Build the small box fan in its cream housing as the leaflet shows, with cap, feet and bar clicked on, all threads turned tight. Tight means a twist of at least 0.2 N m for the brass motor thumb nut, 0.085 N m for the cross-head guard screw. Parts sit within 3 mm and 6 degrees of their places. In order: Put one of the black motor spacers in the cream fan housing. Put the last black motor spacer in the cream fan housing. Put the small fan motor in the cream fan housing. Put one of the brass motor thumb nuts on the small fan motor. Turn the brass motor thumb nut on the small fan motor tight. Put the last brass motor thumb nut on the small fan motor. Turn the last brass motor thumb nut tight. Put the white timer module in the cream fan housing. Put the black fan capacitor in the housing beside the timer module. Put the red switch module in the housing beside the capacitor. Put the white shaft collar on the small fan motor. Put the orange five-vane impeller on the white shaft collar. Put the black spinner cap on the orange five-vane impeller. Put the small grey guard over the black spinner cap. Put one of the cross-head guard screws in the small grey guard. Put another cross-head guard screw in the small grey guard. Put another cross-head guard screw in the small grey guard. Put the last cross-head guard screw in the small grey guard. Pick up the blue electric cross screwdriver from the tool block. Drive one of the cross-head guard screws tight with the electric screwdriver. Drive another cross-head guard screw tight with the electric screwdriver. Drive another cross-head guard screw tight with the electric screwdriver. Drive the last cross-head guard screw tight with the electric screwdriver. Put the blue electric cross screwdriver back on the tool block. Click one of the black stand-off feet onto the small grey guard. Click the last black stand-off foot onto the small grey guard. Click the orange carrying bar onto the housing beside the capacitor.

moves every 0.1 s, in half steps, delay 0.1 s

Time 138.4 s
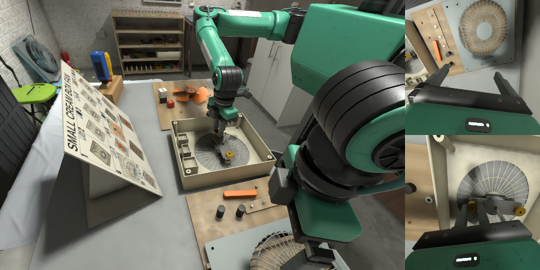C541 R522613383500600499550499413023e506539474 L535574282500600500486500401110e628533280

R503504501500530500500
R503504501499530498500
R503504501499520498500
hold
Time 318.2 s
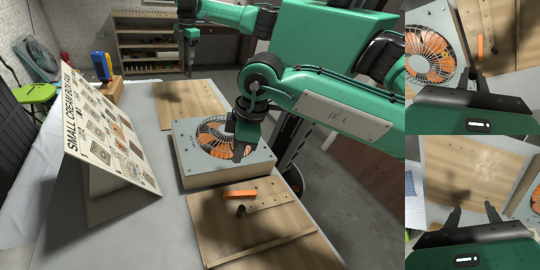C541 R487572450500600499564500423058e490536541 L530588337500600501483501401018e613544296

L535498604
L537498604
L537500604
L537500604
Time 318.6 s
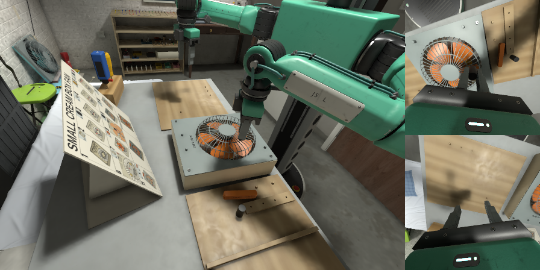C541 R487572450500600499564500423058e490536541 L537588359500600501483501401018e607545298

L538500606
L537500604
L536504602e444502533
L535512600e443502535
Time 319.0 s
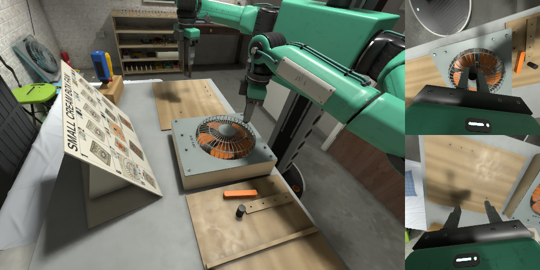C541 R487572450500600499564500423058e490536541 L544588380500600501483501401018e597546304

L532530591e446518538
L528544577
L519548548
L511540522
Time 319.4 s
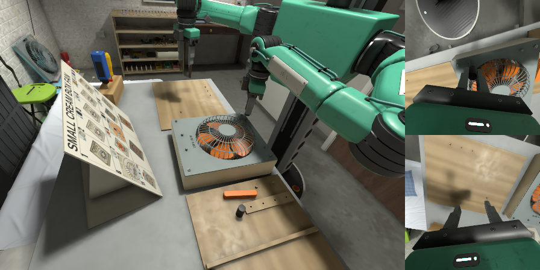C541 R487572450500600499564500423058e490536541 L550596396501600501483501401018e587551311

L504522505
hold
L502498499
hold
hold
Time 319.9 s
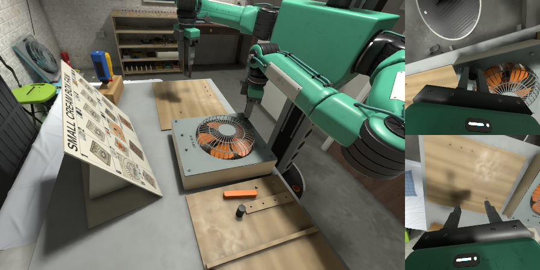C541 R487572450500600499564500423058e490536541 L550599397501600501483501401018e587553312

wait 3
L502500499
L502504499
L502508499498500501500
L502510499
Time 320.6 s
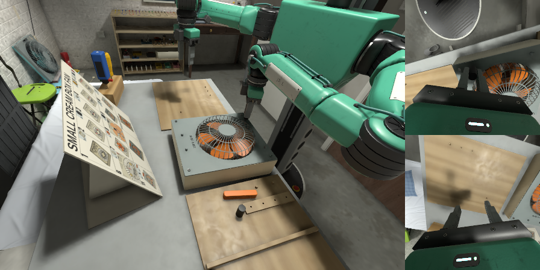C541 R487572450500600499564500423058e490536541 L550600396501600501483501401018e587553312

L502510499
L502508499
L502508499
L502508499
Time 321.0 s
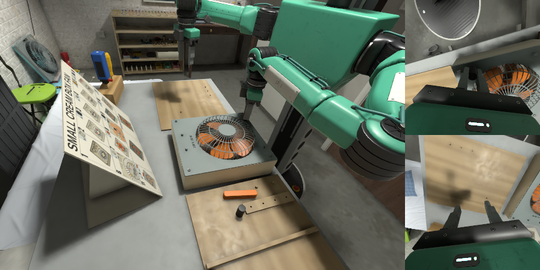C541 R487572450500600499564500423058e490536541 L550602397501600500483500401018e587554312

L502508499
L502498499
hold
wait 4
L502504499
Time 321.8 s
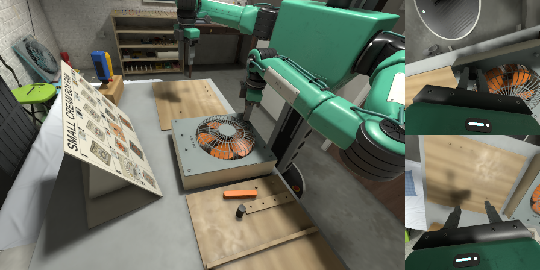C541 R487572450500600499564500423058e490536541 L550603397501600500483500401018e587555312

L502508499
L502514499
L502518499
L502522499
L502524499
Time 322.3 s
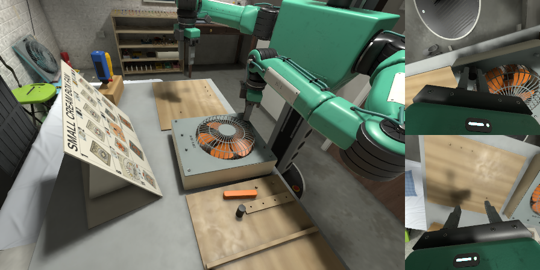C541 R487572450500600499564500423058e490536541 L550603397501600500483500401018e588555312

hold
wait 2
L502516499
L502510499
L502502499
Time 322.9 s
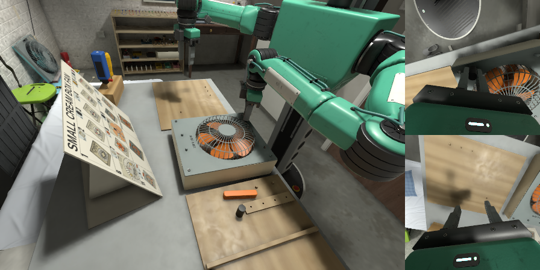C541 R487572450500600499564500423058e490536541 L550603397500600500483500401018e588555312

L502498499
L502496499
hold
hold
